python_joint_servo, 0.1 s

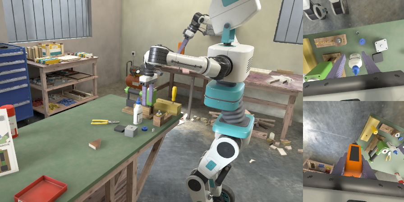R joints 142 52 -106 118 110 -84 55, 428 -194 1166, 42 7 -91, -17 99 0, 42. L joints 107 46 -113 107 -82 76 -125, 445 214 912, 0 0 -100, 5 100 0, 58. Torso joints 357. Base. Camera -213 1430 1429, 43 -83 -35, -88 -48 5
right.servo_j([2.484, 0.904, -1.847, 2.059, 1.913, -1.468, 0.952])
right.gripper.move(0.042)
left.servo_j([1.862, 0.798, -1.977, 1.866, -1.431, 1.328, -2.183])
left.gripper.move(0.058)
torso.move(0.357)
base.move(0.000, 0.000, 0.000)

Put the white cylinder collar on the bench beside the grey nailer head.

right.servo_j([2.487, 0.903, -1.844, 2.054, 1.918, -1.472, 0.950])
right.gripper.move(0.032)
left.servo_j([1.939, 0.715, -1.939, 1.805, -1.327, 1.393, -2.175])
torso.move(0.356)
